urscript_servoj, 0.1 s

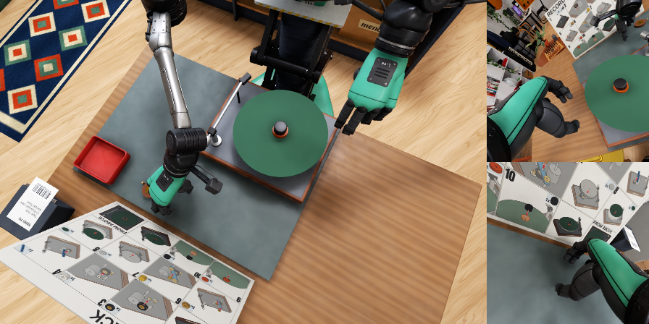R joints 95 8 -98 48 -122 68 -106, 713 -82 883, -1 0 -100, 91 -42 0, 49, tips 15 15 124, 24 79 125, 6 79 125, -10 40 66, -21 39 60. L joints 149 74 -118 133 -98 76 -121, 434 221 1075, 1 -1 -100, -100 0 -1, 44, tips 15 -17 124, 24 -76 126, 6 -76 126, -9 -40 66, -21 -39 59. Torso joints 231. Base. Camera 745 163 1588, -25 -18 -95, -40 92 -6
servoj([1.6535, 0.1464, -1.7148, 0.8328, -2.1306, 1.1807, -1.8558]) # right
rq_move(124) # right
set_thumb([0.015, 0.015, 0.124]) # right
set_index([0.024, 0.079, 0.125]) # right
set_middle([0.006, 0.079, 0.125]) # right
set_ring([-0.010, 0.040, 0.066]) # right
set_little([-0.021, 0.039, 0.060]) # right
servoj([2.5930, 1.2944, -2.0646, 2.3218, -1.7107, 1.3189, -2.1088]) # left
rq_move(137) # left
set_thumb([0.015, -0.017, 0.124]) # left
set_index([0.024, -0.076, 0.126]) # left
set_middle([0.006, -0.076, 0.126]) # left
set_ring([-0.009, -0.040, 0.066]) # left
set_little([-0.021, -0.039, 0.059]) # left
set_torso([0.231])
set_base([0.000, 0.000, 0.0000])

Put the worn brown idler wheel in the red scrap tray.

servoj([1.6885, 0.1600, -1.7011, 0.8581, -2.1127, 1.2151, -1.8696]) # right
set_middle([0.006, 0.078, 0.125]) # right
set_little([-0.021, 0.039, 0.059]) # right
set_little([-0.021, -0.039, 0.060]) # left
set_base([0.000, 0.000, -0.0002])
